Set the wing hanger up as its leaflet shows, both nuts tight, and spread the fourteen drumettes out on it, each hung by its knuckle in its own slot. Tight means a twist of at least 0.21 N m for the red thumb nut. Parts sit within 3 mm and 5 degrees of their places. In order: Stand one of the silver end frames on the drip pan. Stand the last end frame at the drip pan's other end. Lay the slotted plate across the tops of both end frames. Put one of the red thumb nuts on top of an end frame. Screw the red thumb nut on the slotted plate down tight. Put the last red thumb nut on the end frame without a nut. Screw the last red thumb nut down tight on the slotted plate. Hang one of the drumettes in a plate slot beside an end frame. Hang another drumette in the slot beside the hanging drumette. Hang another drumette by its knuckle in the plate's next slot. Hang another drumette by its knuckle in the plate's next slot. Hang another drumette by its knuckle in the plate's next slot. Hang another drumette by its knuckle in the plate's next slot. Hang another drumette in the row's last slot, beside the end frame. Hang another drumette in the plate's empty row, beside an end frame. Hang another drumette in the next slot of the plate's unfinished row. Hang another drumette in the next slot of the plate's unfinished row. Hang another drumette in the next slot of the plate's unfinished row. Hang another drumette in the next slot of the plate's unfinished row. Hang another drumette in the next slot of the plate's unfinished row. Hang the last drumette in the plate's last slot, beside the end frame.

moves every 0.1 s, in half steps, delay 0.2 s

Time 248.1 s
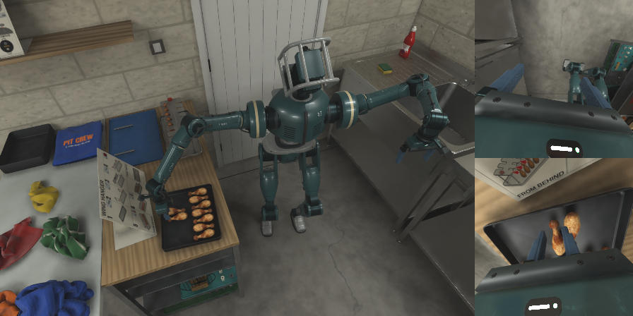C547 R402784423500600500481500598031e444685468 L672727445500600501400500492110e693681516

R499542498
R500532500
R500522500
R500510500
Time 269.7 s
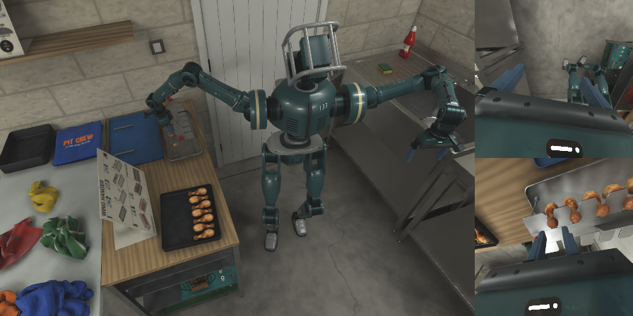C547 R399750538520598505477500597031e445652512 L668709422500600501400500501110e695663485

B564508444
B564508445
B560508448
B554508453
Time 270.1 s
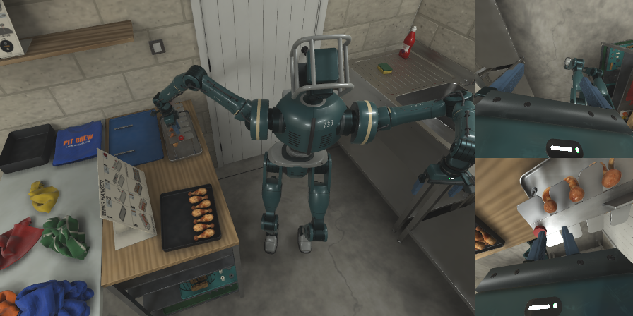C547 R408750538520598502493500600031e450652504 L655709379500600501401500517110e692663437

B545507460
B535505469
B524504479
B512502489
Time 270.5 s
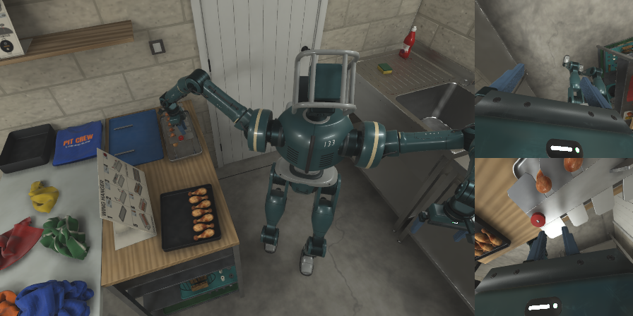C547 R416750536521598499507500600031e453652498 L639709346501600501405500530110e684663401

hold
hold
hold
hold
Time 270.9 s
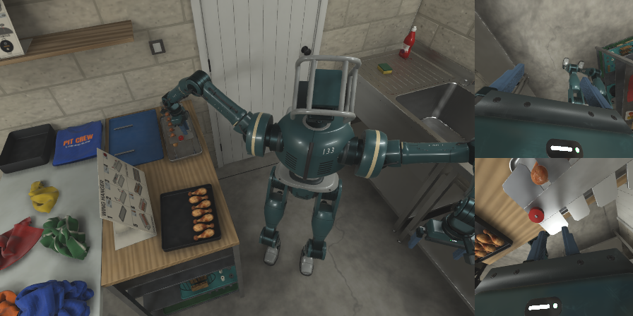C547 R418750536520598498510500600031e453652498 L635709340501600501406500533110e683663396

hold
hold
hold
R503504483500500500497
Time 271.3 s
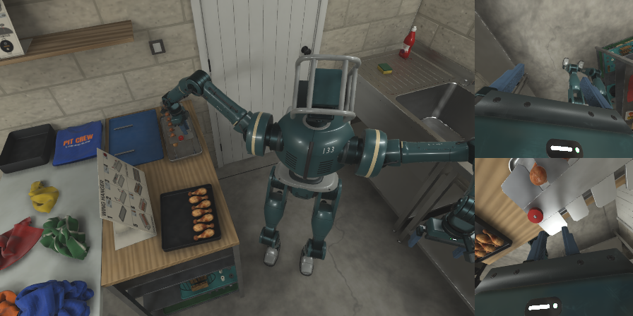C547 R418750536521598498509500600031e453652498 L635709340501600501406500533110e683663396

R505506461500498500496
R508510442501496502509
R511512429
R513516412499496503497
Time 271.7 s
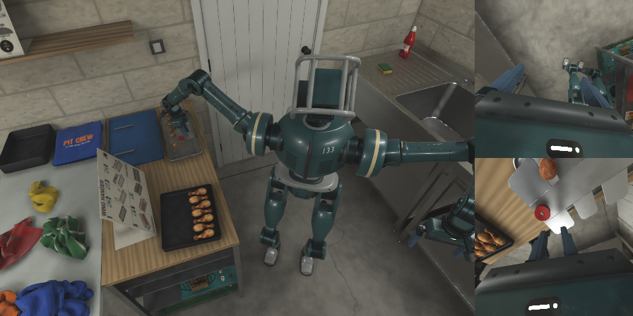C547 R419751529520598499508499600029e453649494 L635709340501600501406500533110e683663396

R515520398499496503500
R518520385499496503500
R519522380500494504500
R518524378500494504500
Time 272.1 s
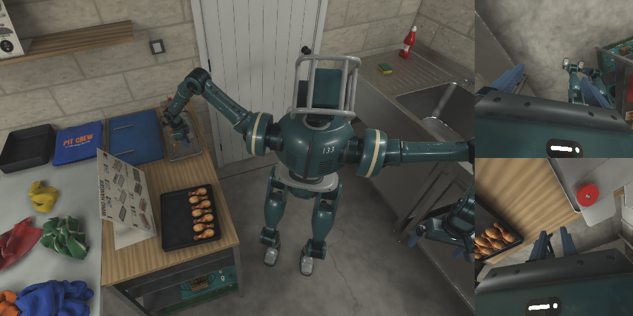C547 R422755507518598500505499600026e454643486 L635709340501600501406500533110e683663396

R518524378499494503500
R517524376499494503500
R517524376498494505504
R520524377498494505500
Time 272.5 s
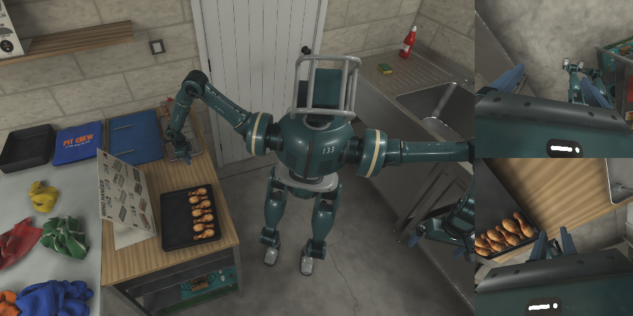C547 R426761481515599501501499600026e453640473 L635709340501600501406500533110e683663396

R518524378497494504497
R517524376499494503500
R517526376498494505500
R518526378498492505500
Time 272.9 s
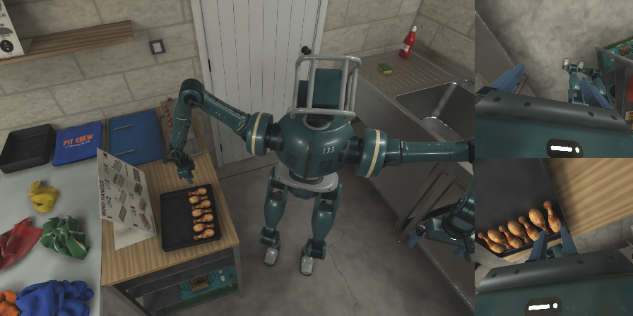C547 R430766455512599501496499600027e450641458 L635709340501600501406500533110e683663396

R518526378498492505500
R516528377498492505500
R515528380497490508500e505528427
R514526387497490508500e502530447
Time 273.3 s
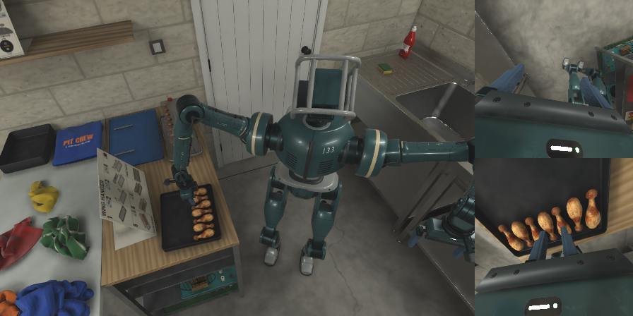C547 R434772429508600502490499600027e451646438 L635709340501600501406500533110e683663396

R511524400497492508500e498532461
R508522415497492508500e496530471
R506520429496492506500e494528476
R505516448498494505500e494524483
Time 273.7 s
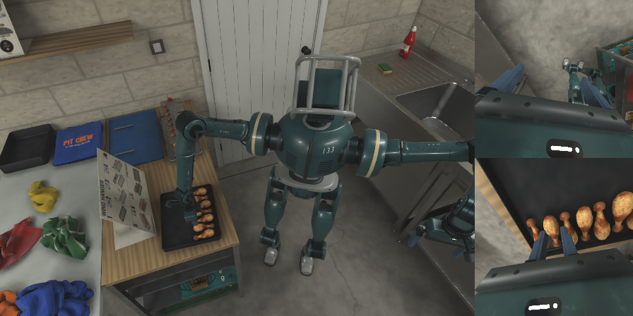C547 R437778407502600501483500599027e451652428 L635709340501600501406500533110e683663396

R504512464e496518488
R502506481498498501500e497510495
Re499502498
hold
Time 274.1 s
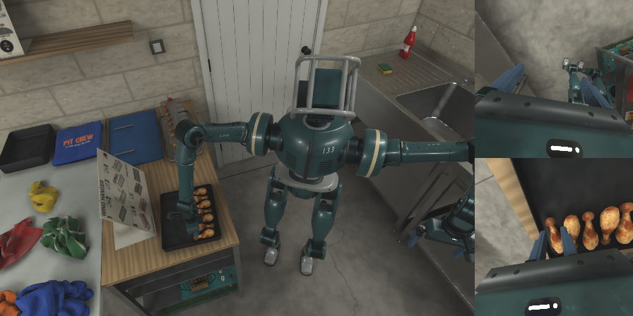C547 R438781398500600500480500598027e451656425 L635709340501600501406500533110e683663396

hold
hold
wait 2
R497510499500496500500e494512501
R494522496501490502500e487522502
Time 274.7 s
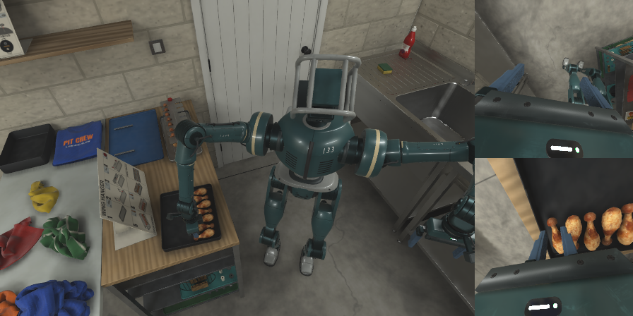C547 R438781398500600500480500598027e451656425 L635709340501600501406500533110e683663396

R493530495501488502500e483530502
R493532495500488500500e481532503
R497532499e484532499
R498530501500496500500e489526497
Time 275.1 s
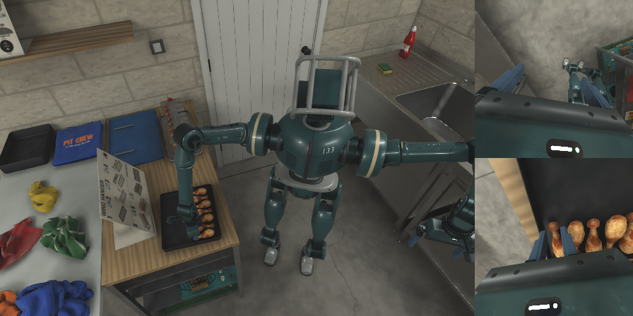C547 R436786397500600500472500596027e447662426 L635709340501600501406500533110e683663396

R500522500e492520497
R499514498e494514501
R500508500
hold
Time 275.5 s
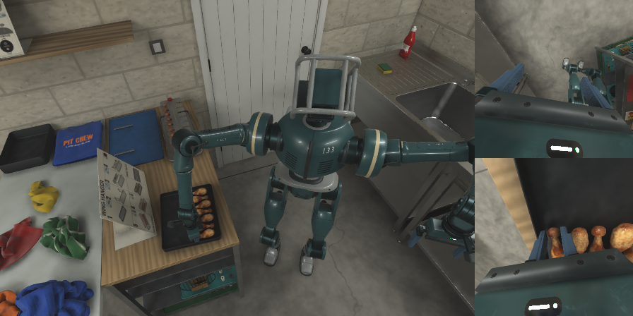C547 R436791397500600500470500595027e445667425 L635709340501600501406500533110e683663396

R500500500
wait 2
R500500500500500500497
R500500500500500500509
R500500500500500500497
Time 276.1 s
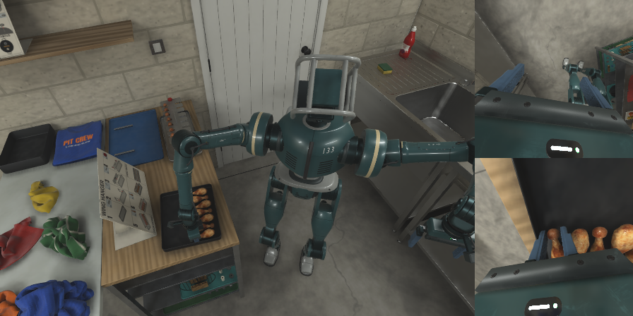C547 R436792397500600500470500595024e445667425 L635709340501600501406500533110e683663396

hold
hold
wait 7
R503484501e497488513
R505464502e496474527
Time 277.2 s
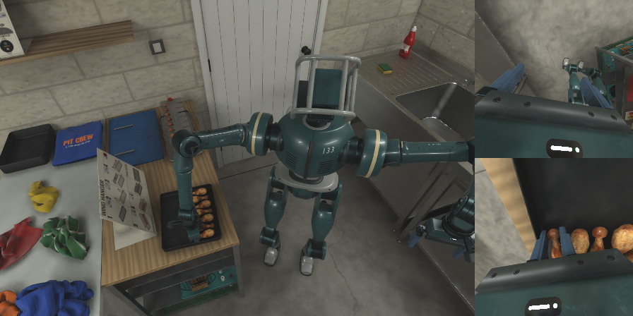C547 R436792397500600500470500595023e445667425 L635709340501600501406500533110e683663396

R508446503500500500496e495462543
R514434506500500500509e494456555
R526420516e497450569
R534412527e497450587
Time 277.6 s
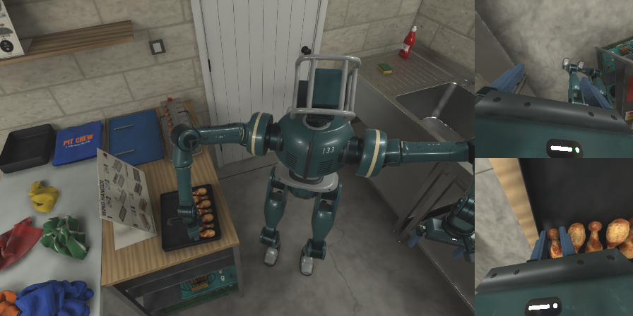C547 R438783398500600500470500595022e444660434 L635709340501600501406500533110e683663396

R525412553e499452608
R509418579e511450618
R501442603e522454612
R501466616
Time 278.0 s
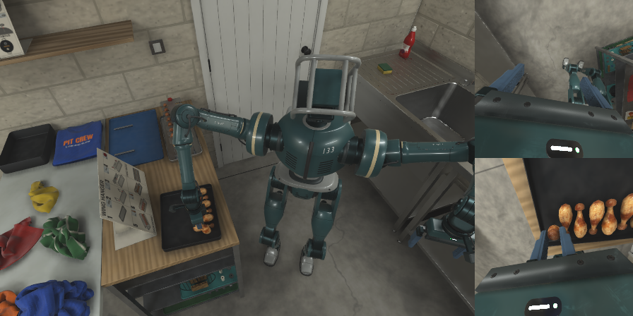C547 R443765406500600499470501595023e445648456 L635709340501600501406500533110e683663396

R500486623
R498496627503498501500
R499500629
R498498627
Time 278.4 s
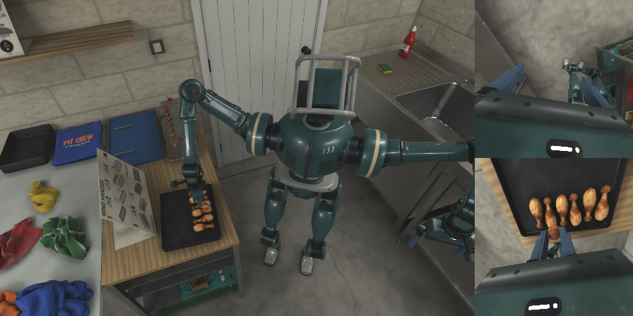C547 R443758430500600499470501595023e453641476 L635709340501600501406500533110e683663396

R498498627
R497498630502500499500
R497498630
R498498623
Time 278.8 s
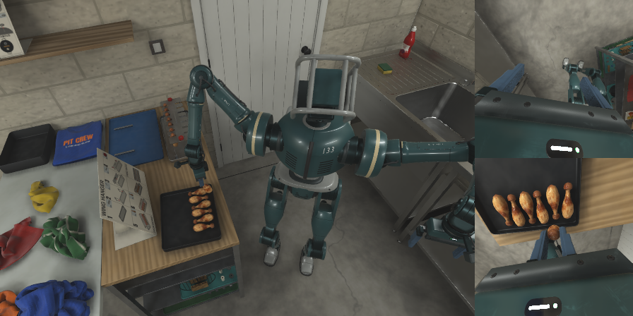C547 R443758457500600499469501595023e463636491 L635709340501600501406500533110e683663396

R498500593
R499500564e526500525
R500498545501500497500e504482478
R500498540499498498500e484470434
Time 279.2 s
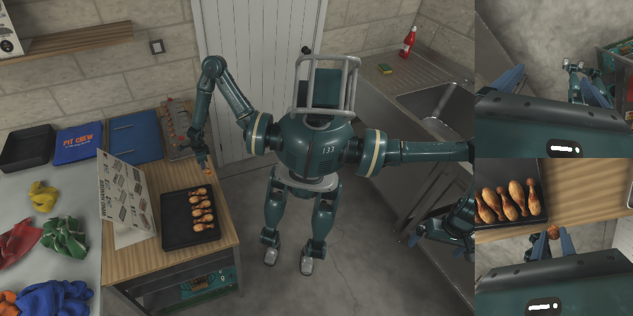C547 R443758479500600499469501595023e472637502 L635709340500600501406500533110e683663396

R495498543501500502500e477474429
R493498548e486488460
R497500573e499500498
R499500604e512508528
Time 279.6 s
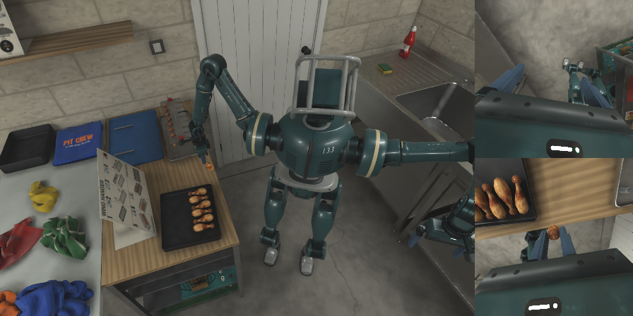C547 R443757488500600500469500595023e469632491 L635709340501600501406500533110e683663396

R499498620e520514548
R496498623e521520554
R491498622e519526558
R483498621e511532553
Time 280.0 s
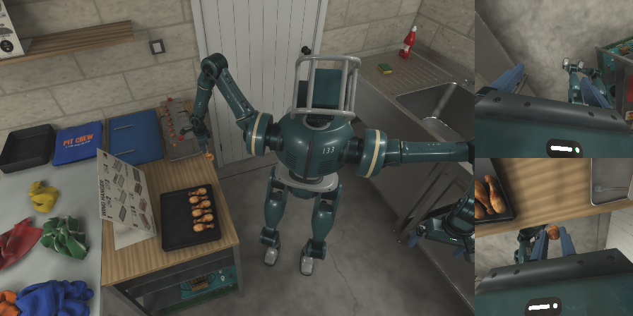C547 R442757511500600500469500595023e473635500 L635709340501600501406500533110e683663396

R474498612e499536541
R469500597e491538536
R463500577e488536529
R461498560e487534523
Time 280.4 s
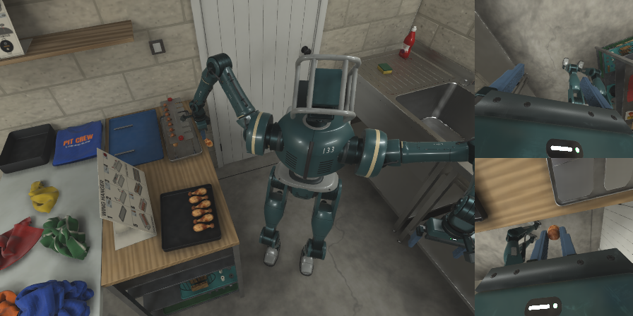C547 R438757536500600500469500595023e474643510 L635709340500600501406500533110e683663396

R466498542e485528514
R473498530e488522511
R485500514e494512505
R496500505e498504501
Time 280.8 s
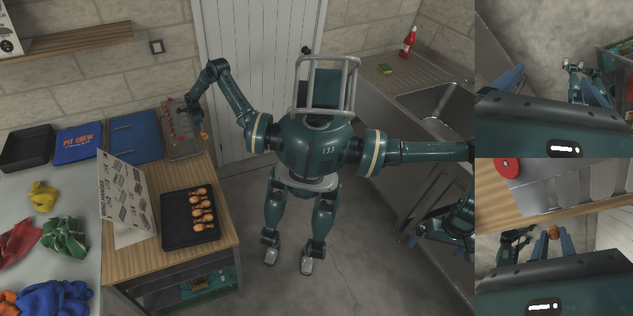C547 R431757547500600500469500595023e471649514 L635709340501600501406500533110e683663396

hold
hold
R500500500498500501500
hold
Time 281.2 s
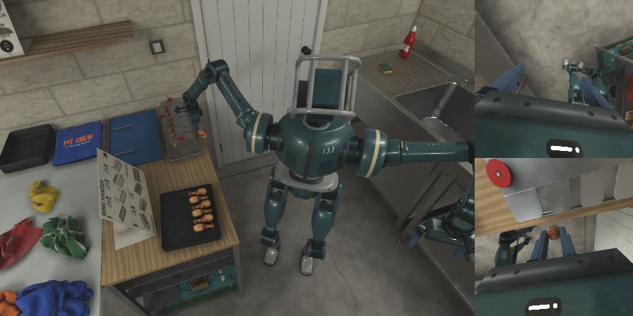C547 R429757549500600501469500595023e471649514 L635709340501600501406500533110e683663396

hold
hold
R487498493
R476498488
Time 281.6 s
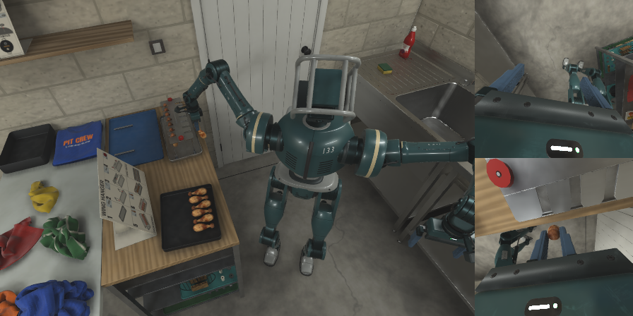C547 R429757549500600500469500595023e472649515 L635709340501600501406500533110e683663396

R463498485
R459498485
R459500485
R462500488
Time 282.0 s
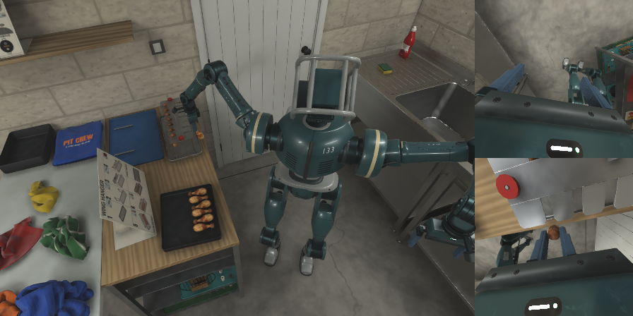C547 R424756546500600500469500595023e467651513 L635709340501600501406500533110e683663396

R468500490
R476500492
R489506497
R497510499
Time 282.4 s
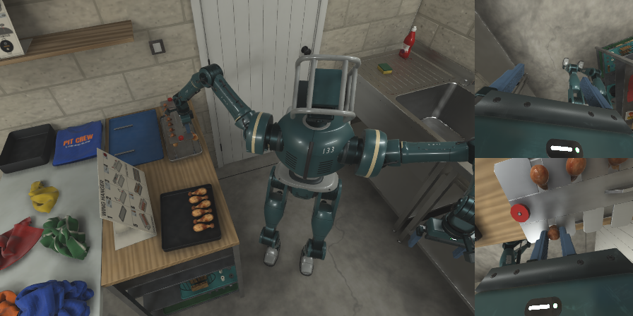C547 R416756544500600500469500595023e463653511 L635709340501600501406500533110e683663396

R500508500
R500506500500500500514
R498504501500500500508
hold
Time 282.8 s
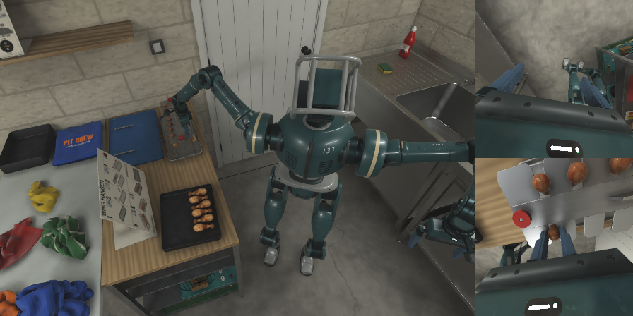C547 R415757543500600500469500595023e463654511 L635709340501600501406500533110e683663396

hold
hold
hold
hold
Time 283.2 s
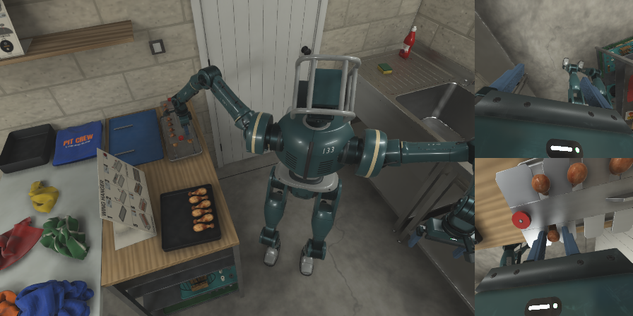C547 R415758543500600500469500595031e463654511 L635709340501600501406500533110e683663396

hold
R502502499500500500497
hold
hold
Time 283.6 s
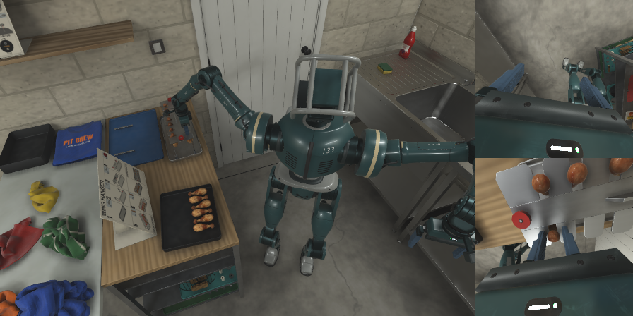C547 R415758543499600500469500595031e463654511 L635709340501600501406500533110e683663396

R500500500499500498497
hold
R500502500500500500497
hold
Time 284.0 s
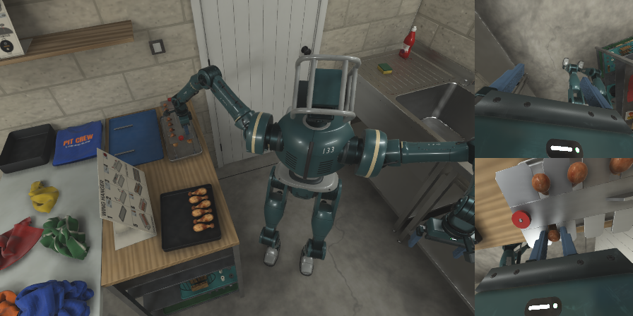C547 R415758543500600500469500595025e463654511 L635709340501600501406500533110e683663396

hold
hold
hold
hold
